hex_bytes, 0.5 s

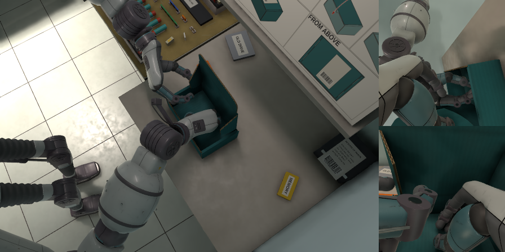R -21 903 348, -7 90 43, 99 0 16, 13, tips 21 42 153, 29 74 155, 5 76 156. L -56 804 408, 84 50 -18, 22 -1 98, 44, tips 22 -24 154, 30 -89 155, 5 -88 154. Base. Camera 934, -6 94 33, 100 6 0

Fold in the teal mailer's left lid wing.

800800800800800800DD88008008008008008008087DE7FF72B8019C4800800800B177F77DF7F8800800800800800800800800800
